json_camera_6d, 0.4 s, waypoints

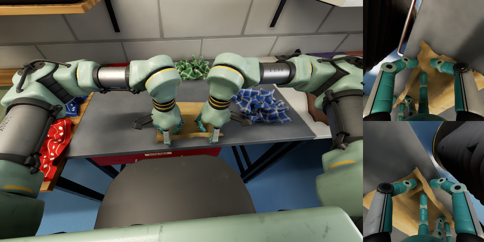R 105 42 495, 0 62 78, -86 40 -32, 33, tips 0 -25 145, 21 11 145, -21 12 144. L -46 48 491, 0 62 78, -88 -38 30, 30, tips 0 24 144, 19 -11 144, -20 -11 144. Base. Head -5 51. Camera 1207, 0 -62 -78
{"right": {"position": [0.105, 0.042, 0.495], "rotation": [0.516, 0.669, -0.535, -0.857, 0.403, -0.322], "gripper": 0.033, "thumb": [0.000, -0.025, 0.145], "index": [0.021, 0.011, 0.145], "middle": [-0.021, 0.012, 0.144]}, "left": {"position": [-0.046, 0.048, 0.491], "rotation": [-0.483, 0.687, -0.543, -0.876, -0.378, 0.300], "gripper": 0.030, "thumb": [0.000, 0.024, 0.144], "index": [0.019, -0.011, 0.144], "middle": [-0.020, -0.011, 0.144]}, "base": [0.000, 0.000, 0.000], "head": [-0.082, 0.897]}

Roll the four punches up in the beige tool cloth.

{"right": {"position": [0.105, 0.046, 0.498], "rotation": [0.516, 0.667, -0.537, -0.856, 0.401, -0.325], "gripper": 0.013, "thumb": [0.000, -0.017, 0.144], "index": [0.012, 0.007, 0.143], "middle": [-0.013, 0.007, 0.143]}, "left": {"position": [-0.046, 0.052, 0.494], "rotation": [-0.483, 0.685, -0.546, -0.876, -0.377, 0.301], "gripper": 0.008, "thumb": [0.000, 0.015, 0.143], "index": [0.010, -0.006, 0.142], "middle": [-0.011, -0.006, 0.142]}, "base": [0.000, 0.000, 0.000], "head": [-0.082, 0.897]}
